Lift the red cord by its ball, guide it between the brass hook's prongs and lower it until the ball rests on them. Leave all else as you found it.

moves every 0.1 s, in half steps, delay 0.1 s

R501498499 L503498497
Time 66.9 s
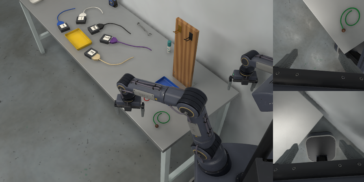C550 R622811504500600500599500488110e662724443 L474794456500600500599500488110e538717414

L503498503500498500500
L505500512500496500495
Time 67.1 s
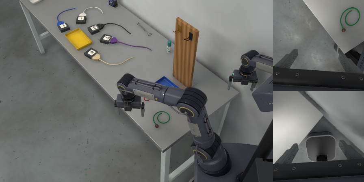C550 R622811504500600500599500488110e662724443 L474794456500600500599500488110e538717414

L508504526500492500500
L515506543501486501477
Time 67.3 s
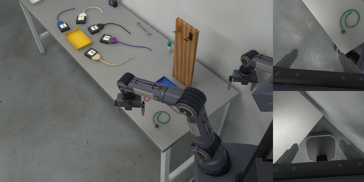C550 R622811504500600500599500488110e662724443 L475794458500600500600500490110e537717414

L519510563501480501500
L524514581500474500460
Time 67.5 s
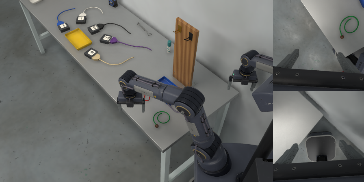C550 R622811504500600500599500488110e662724443 L477795464500600500600500497096e536718415

L526520594500470500500
L528524598500468500469
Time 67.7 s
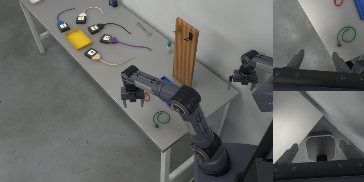C550 R622811504500600500599500488110e662724443 L479797474500600500600500507067e533719418

L528524595500468500500
L528526598503468500488
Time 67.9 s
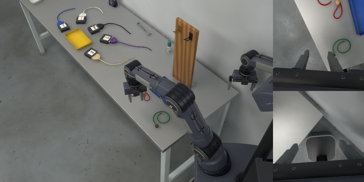C550 R622811504500600500599500488110e662724443 L482800485500600499598500520043e528721423

L528532598503468500500
L526536594501468501500
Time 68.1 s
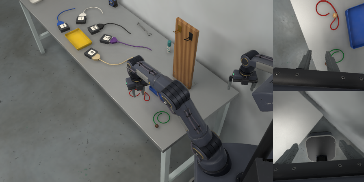C550 R622811504500600500599500488110e662724443 L485804496500600500595500531037e524724429

L525542589501468501500
L524550581501470501500
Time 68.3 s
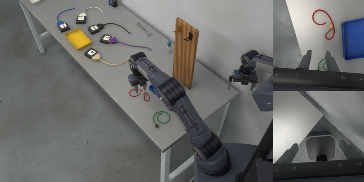C550 R622811504500600500599500488110e662724443 L487808507500600500590500543037e521727437

L519552563500474500500
L514550542501480499500
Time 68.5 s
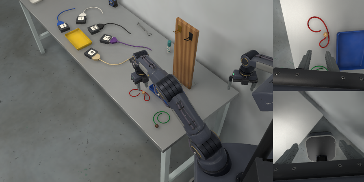C550 R622811504500600500599500488110e662724443 L490814516500600499585501553037e519732445

L507540522503484500500
L505526507501490501500
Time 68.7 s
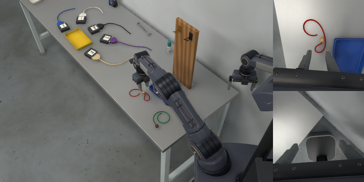C550 R622811504500600500599500488110e662724443 L491820520500600500581500559037e518735450

L503514500
L501504499
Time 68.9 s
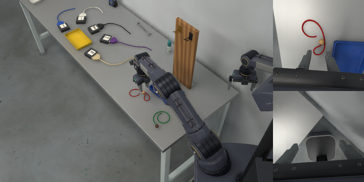C550 R622811504500600500599500488110e662724443 L491823520500600500579500561037e518736452

hold
hold
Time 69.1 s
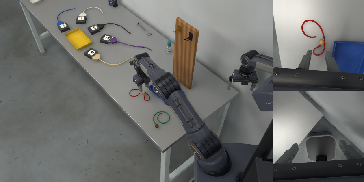C550 R622811504500600500599500488110e662724443 L491823520500600500579500561037e518736452

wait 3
L503496497
hold
L503496497
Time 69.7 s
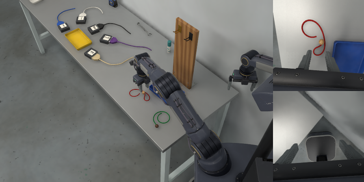C550 R622811504500600500599500488110e662724443 L491823520500600500579500561037e518736452

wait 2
L500500503500498500500
L498506509
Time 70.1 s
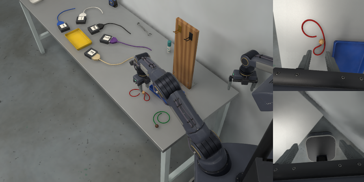C550 R622811504500600500599500488110e662724443 L491823520500600500579500561037e518736452

L497518516
L497528521
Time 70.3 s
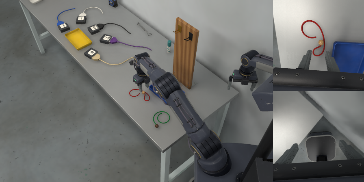C550 R622811504500600500599500488110e662724443 L491824521500600500579500562037e518737453

L497540519
L498544511e485526519
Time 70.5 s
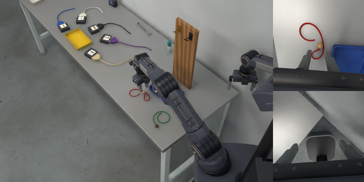C550 R622811504500600500599500488110e662724443 L490827524500600500579500562037e517739456

L500538503500498500500
L501530499
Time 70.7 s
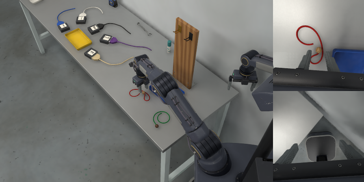C550 R622811504500600500599500488110e662724443 L490832525500600500579500562037e515742458

L501520499
L501514499
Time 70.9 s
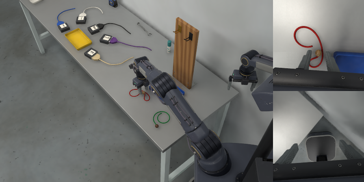C550 R622811504500600500599500488110e662724443 L490836525500600499578500563037e515744459

hold
hold
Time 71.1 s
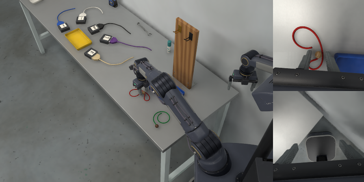C550 R622811504500600500599500488110e662724443 L490838526500600500578500562037e514744459

L501496499501500501475
hold
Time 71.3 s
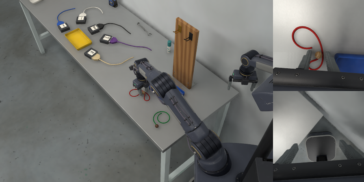C550 R622811504500600500599500488110e662724443 L490838525500600500578500563037e514744459

hold
hold
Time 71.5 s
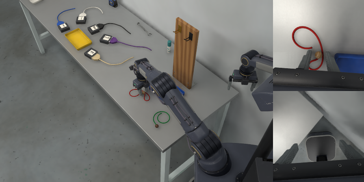C550 R622811504500600500599500488110e662724443 L490838525500600500578500563037e515744459

hold
hold
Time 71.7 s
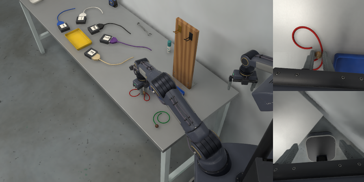C550 R622811504500600500599500488110e662724443 L490838526500600500578500563019e515744459

hold
L501498499500500500492
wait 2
L501490499
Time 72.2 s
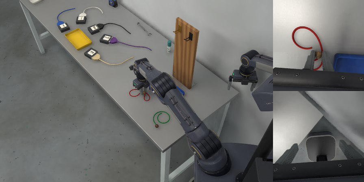C550 R622811504500600500599500488110e662724443 L490838526500600500578500563018e514744459

L501480499501500499500
L503464497503502497500
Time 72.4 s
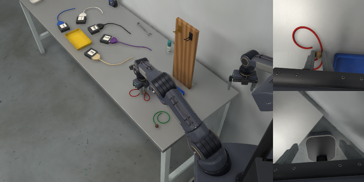C550 R622811504500600500599500488110e662724443 L490837526500600500578500562018e515744459

L501452496503506497500
L501436499505516494500
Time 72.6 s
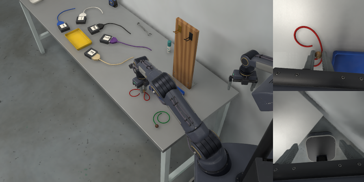C550 R622811504500600500599500488110e662724443 L490832525501600501579498562018e515743458

L503426500508524491500
L504414498515530489500
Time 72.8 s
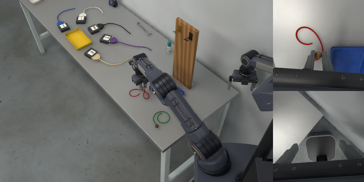C550 R622811504500600500599500488110e662724443 L490825526504600503583495556018e515741456

L506406497519536485500
L504402498523538483500
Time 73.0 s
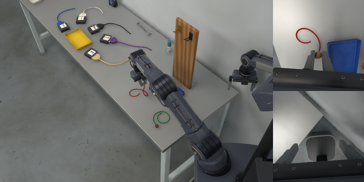C550 R622811504500600500599500488110e662724443 L490816526509599509589488544018e515738452

L504406498523536483500
L506404500525534485500
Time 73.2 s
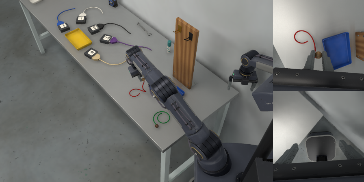C550 R622811504500600500599500488110e662724443 L490805526517597516593479530018e514736447

L508400500528534487500
L508400497529534489500
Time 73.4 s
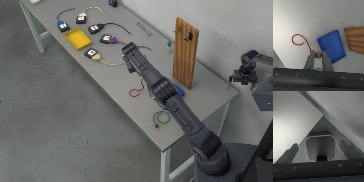C550 R622811504500600500599500488110e662724443 L491794526525594523595471514018e514735444

L508404497529534489500
L508404500531532490500
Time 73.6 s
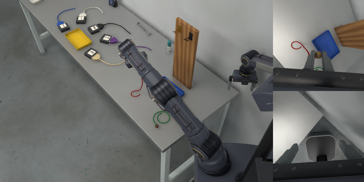C550 R622811504500600500599500488110e662724443 L492783526532590529594467499018e513734442

L510404501532532491500
L513404498534530493500
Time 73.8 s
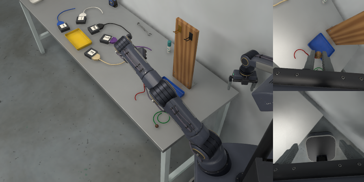C550 R622811504500600500599500488110e662724443 L492773526539585535592465483018e513734441

L514406499535528494500
L517402499537528495500
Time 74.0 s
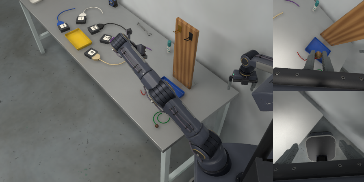C550 R622811504500600500599500488110e662724443 L494762526546579541588466468018e512735440

L520406499537526495500
L526404501538526497500
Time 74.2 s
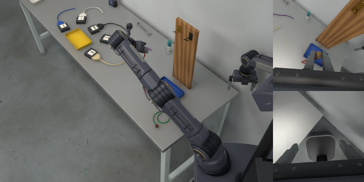C550 R622811504500600500599500488110e662724443 L495752526551572546584470454018e511736440

L534408504540526498500
L547416510542524498500
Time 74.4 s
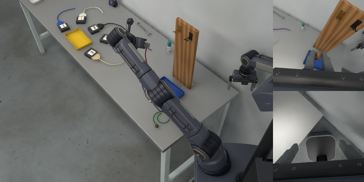C550 R622811504500600500599500488110e662724443 L498741527557564551578477442018e510737442

L557430514540520498500
L567452518538516499500
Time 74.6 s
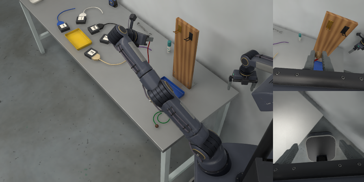C550 R622811504500600500599500488110e662724443 L503733528562556555573486433018e511736442

L569476522534514498500e509478460
L559492521521508497500
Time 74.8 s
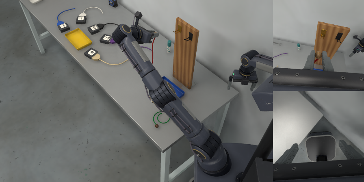C550 R622811504500600500599500488110e662724443 L511729531566548559568496427018e512734438

L546502520508502497500
L535502515
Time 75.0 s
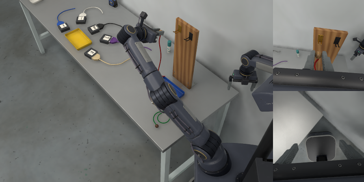C550 R622811504500600500599500488110e662724443 L517729533567543560566500425018e513732435

L522500509501500499500
hold
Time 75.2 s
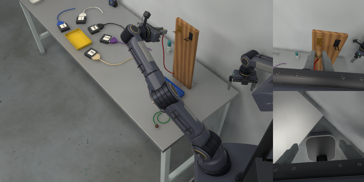C550 R622811504500600500599500488110e662724443 L520729535568542560566500425018e514731434

L504498498
hold
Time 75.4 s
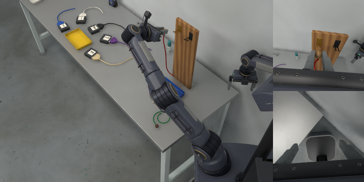C550 R622811504500600500599500488110e662724443 L520729535568542560566500425018e514731434

hold
hold
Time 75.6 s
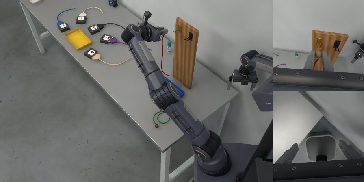C550 R622811504500600500599500488110e662724443 L521729535568542560566500425018e514731434

hold
hold
